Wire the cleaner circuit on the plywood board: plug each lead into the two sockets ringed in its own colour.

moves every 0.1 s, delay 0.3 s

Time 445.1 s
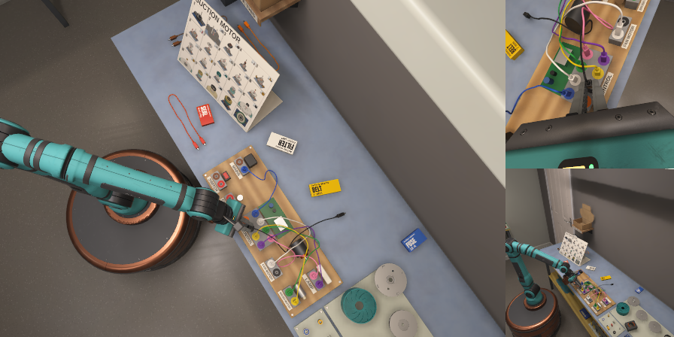C576 R496805270558578476462500408011

R499508500500500499500
R499508500
R499506500
R499506500
R500507499
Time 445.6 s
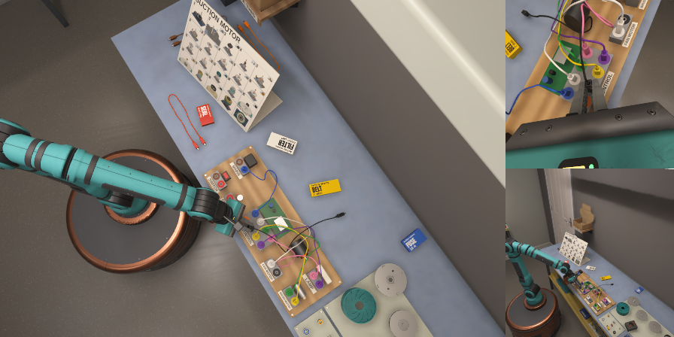C576 R496806270558578476462500408011

R500508499
R500511499
R501511499
R501512499500500501500
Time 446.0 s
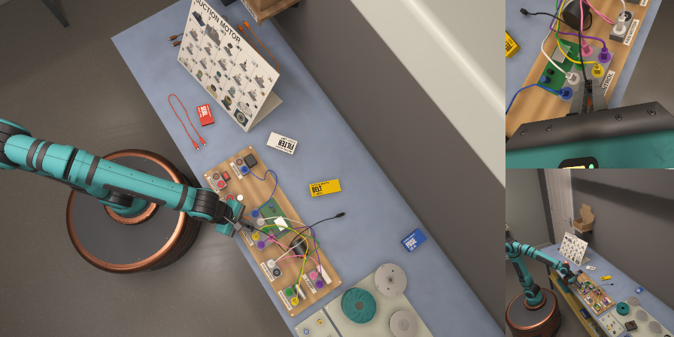C576 R496808270559577476462500408011

R501510499
hold
hold
R500503499500500501500
